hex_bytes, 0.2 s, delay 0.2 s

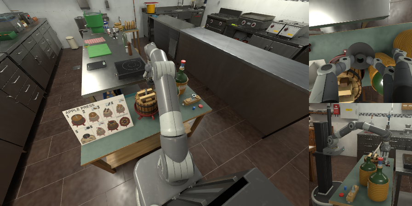R -28 595 823, -1 100 6, 97 0 24, 31, tips 0 -29 175, 30 97 176, 0 25 177, -30 97 176. Base. Camera 833, 0 75 66, 100 0 0

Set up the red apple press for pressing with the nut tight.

63E723631800800800E4A800800800800800800800800800800800800800800800
